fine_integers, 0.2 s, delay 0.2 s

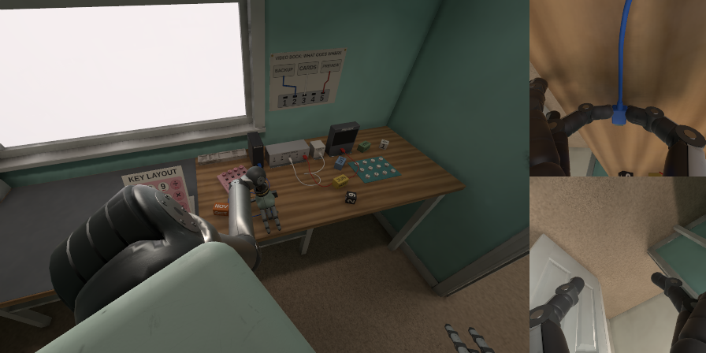R 466 -224 899, 35 -8 -93, 74 64 22, 85, tips 0 -52 145, 23 102 129, 0 50 147, -23 102 129. L 490 474 778, 19 -20 -96, 57 82 -6, 12, tips 0 18 128, 23 -88 140, 0 -12 130, -23 -82 143. Base. Head 50 44. Camera 107 65 1554, 46 55 -70, 77 -64 0
46586,-22394,89939,12013,25112,1081,8473,0,-5241,14514,2303,10214,12896,0,5002,14652,-2303,10239,12893,48960,47445,77841,8590,27637,-2036,1244,0,1777,12846,2303,-8758,13989,0,-1237,13031,-2303,-8205,14316,0,0,0,8726,7683

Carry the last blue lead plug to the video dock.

46572,-22435,89917,12013,25111,1095,8503,0,-5204,14518,2303,10171,12976,0,4934,14669,-2303,10169,12963,47736,47599,80558,4939,29009,-1233,36,0,1077,12446,2303,-7705,14502,0,-38,12501,-2303,-7725,14493,-8,-7,-1,8723,7682
